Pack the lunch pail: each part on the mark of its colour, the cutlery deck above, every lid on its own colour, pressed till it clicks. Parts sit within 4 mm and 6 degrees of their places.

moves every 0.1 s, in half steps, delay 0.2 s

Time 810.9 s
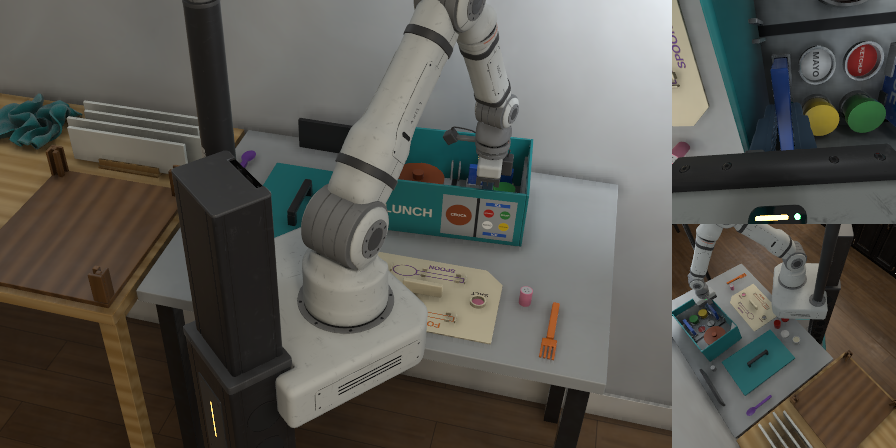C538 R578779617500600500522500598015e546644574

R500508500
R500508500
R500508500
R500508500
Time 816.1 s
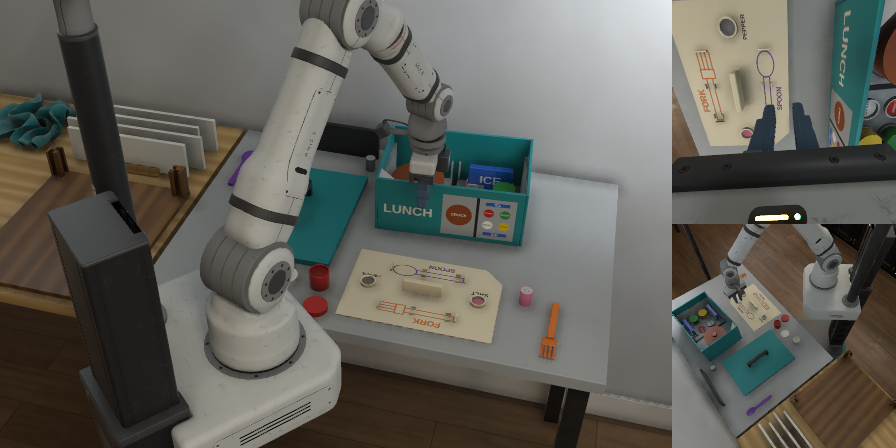C538 R540759591500600501522499598018e500634540

hold
hold
hold
hold
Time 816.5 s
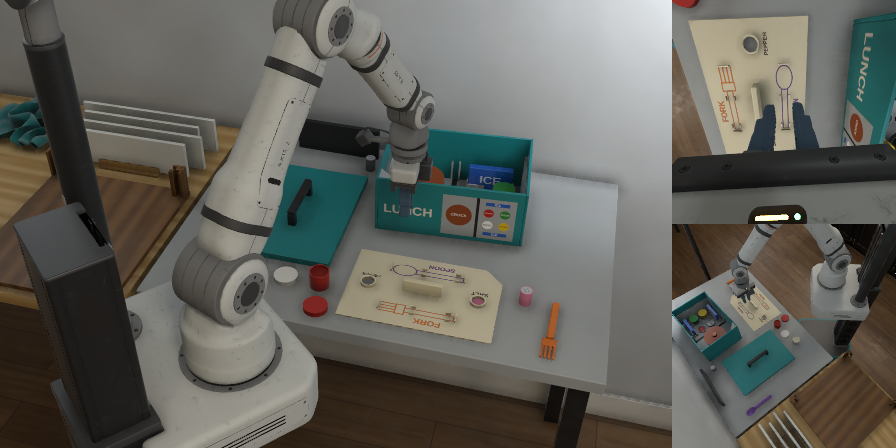C538 R533759586500600501523499597018e493634535

hold
R497484500 B500500500
R491474499500500500506
R463482497500504500500
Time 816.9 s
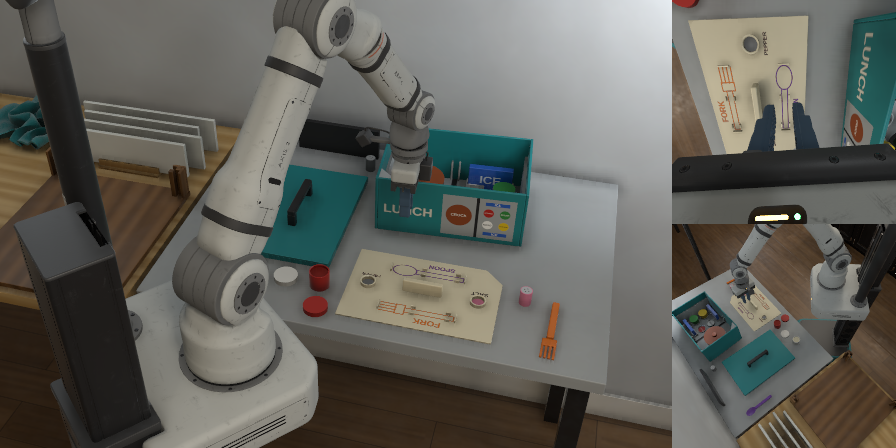C538 R533759586500600500523500597018e493634535

R433504495500512500526
R403530496500528500500
R384546492500544500531
R375556491500552500500
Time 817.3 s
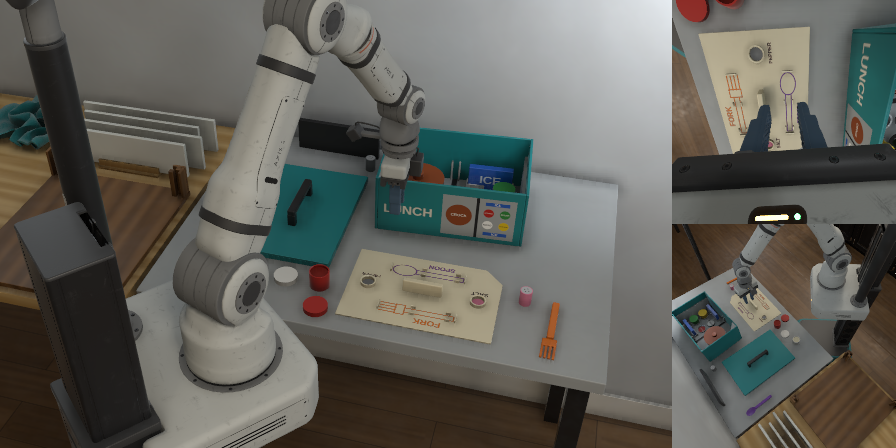C538 R526757585500600501526499597033e488631533

R374560493500554500517
R375566491499556502500
R378568490499554502500
R385568491499548502500
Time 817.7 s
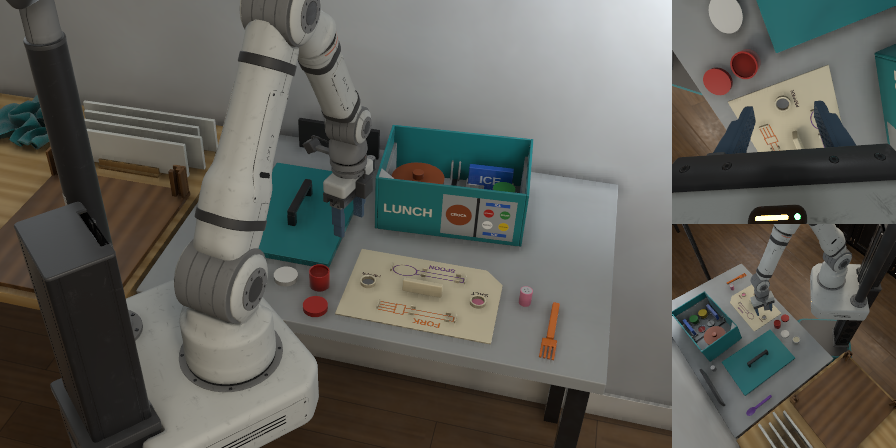C538 R502768584501600501556499583068e480631537

R397566494500540500500
R425556496500526500500
R452542496
R480522498
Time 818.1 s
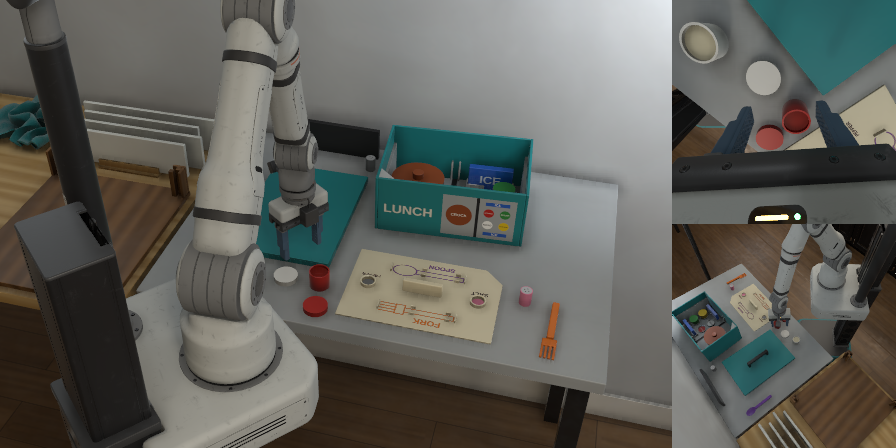C538 R478781582501600500581499559068e470636549

R493508500
hold
hold
R502522501
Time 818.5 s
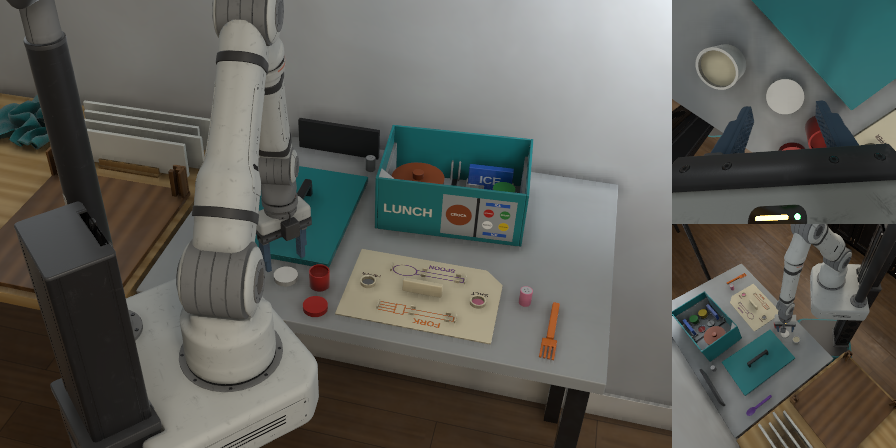C538 R472787581501600500583500555068e467640554

R500544503500502500489
R500554503
R500546503
R501528498
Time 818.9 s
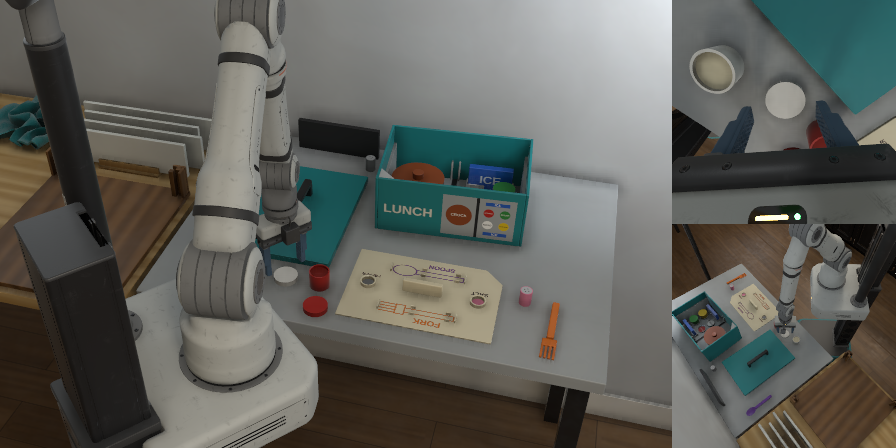C538 R472792581500600500584500555066e468643557

hold
hold
R498498499502500501482
hold
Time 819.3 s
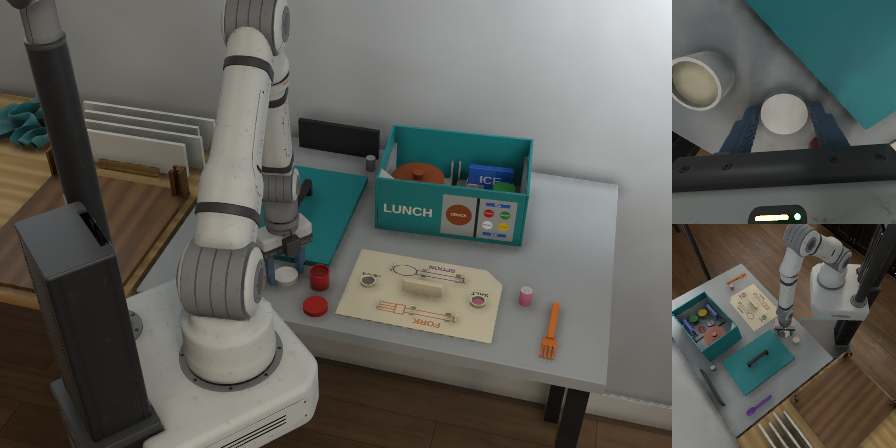C538 R472798582500600500584500554057e469648562

R500500500
hold
hold
hold
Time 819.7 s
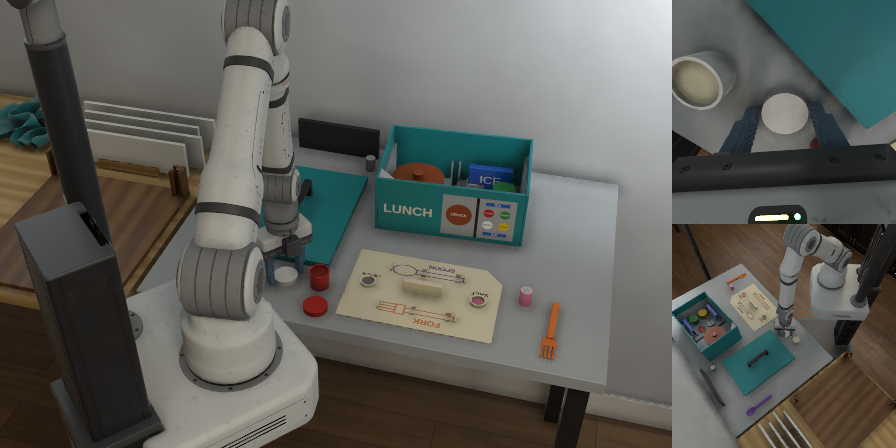C538 R472798582500600500584500554057e469648562

hold
hold
hold
hold
hold
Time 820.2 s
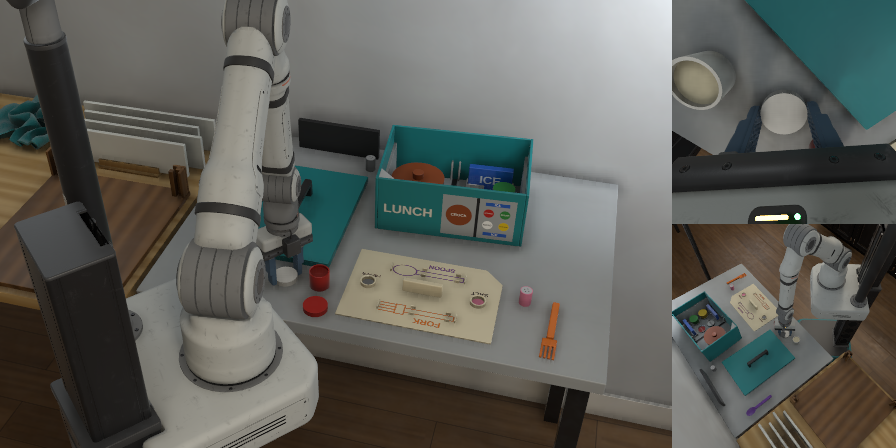C538 R472798582500600500584500554049e469648562

hold
R500480500
R494456501
R474428502
R450416502
R425424506
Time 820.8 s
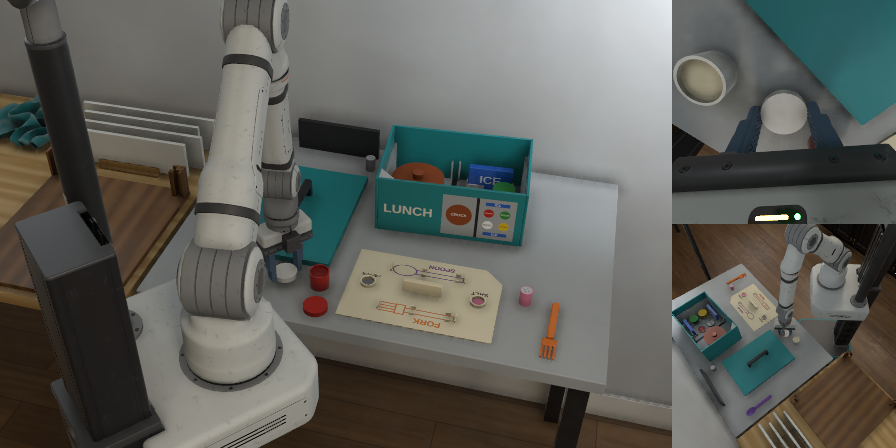C538 R472794582500600500584500554049e468645559

R412448507
R428480506
R452504503
R477510501
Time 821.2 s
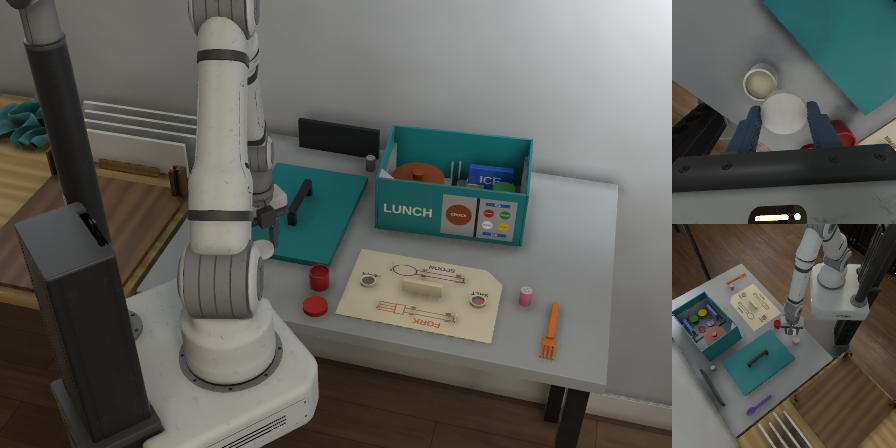C538 R458779583500600501584499554049e458634548

hold
hold
hold
R503518500
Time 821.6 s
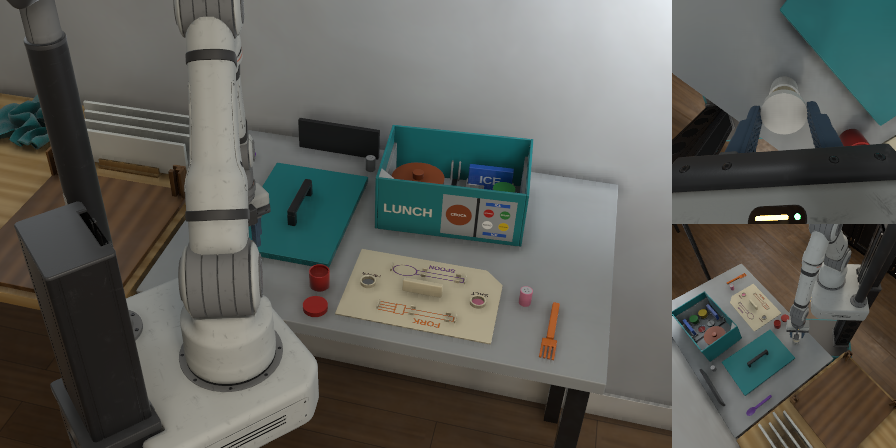C538 R452780583500600500584500554049e454635548

R501534498
R500540500
R500534500
R500526500500498500500
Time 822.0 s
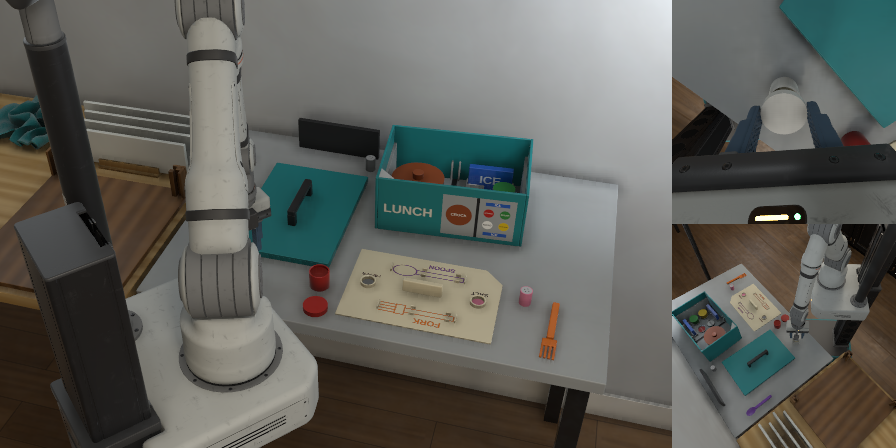C538 R452783583500600500584500554049e454637551

R500520500
R499514502
R500514500
R500514500
